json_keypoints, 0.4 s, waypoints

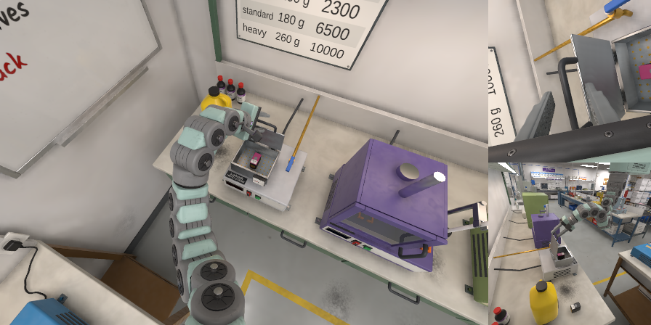R 739 173 369, 70 -24 -68, -70 0 -72, 46. Camera 278 28 946, 42 21 -88, 44 -90 0
{"arm": {"points": [655.1, 202.1, 449.5, 761.7, 172.8, 392.3, 715.6, 173.1, 344.7]}}

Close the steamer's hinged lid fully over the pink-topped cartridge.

{"arm": {"points": [654.9, 202.0, 447.6, 748.3, 173.1, 376.7, 730.1, 173.0, 357.7]}}
